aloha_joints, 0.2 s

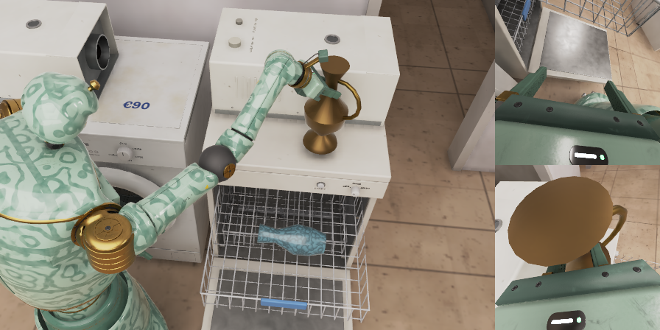R joints 97 -6 -12 41 139 91 2, 827 -193 571, 77 -25 -59, -31 -95 -1, 39. L joints -10 20 -37 99 -145 26 -45, 284 22 23, 40 -68 -61, -78 -61 17, 110. Torso joints 215. Camera 17 -806 1420, 41 49 -77, 78 -63 1
[-0.174, 0.352, -0.645, 1.728, -2.529, 0.450, -0.782, 1.00, 1.699, -0.111, -0.206, 0.714, 2.433, 1.584, 0.030, 0.35, 0.215]

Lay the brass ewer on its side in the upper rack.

[-0.174, 0.353, -0.646, 1.727, -2.527, 0.447, -0.783, 1.00, 1.697, -0.111, -0.209, 0.729, 2.428, 1.596, 0.024, 0.00, 0.215]
